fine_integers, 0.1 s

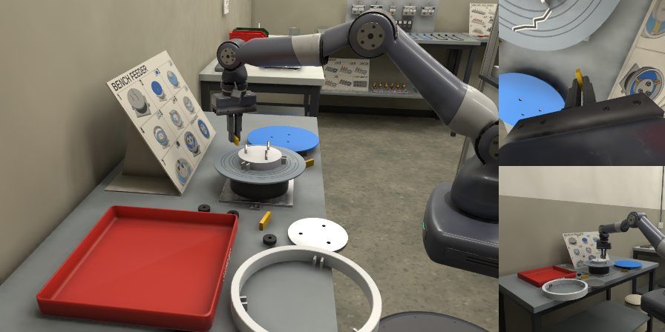R 690 56 72, -1 0 -100, 69 73 0, 7. Camera 216 1001 479, 37 -83 -42, -91 -42 1
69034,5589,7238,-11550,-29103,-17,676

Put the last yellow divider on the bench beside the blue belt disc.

69443,5243,3246,-11313,-29244,-67,0
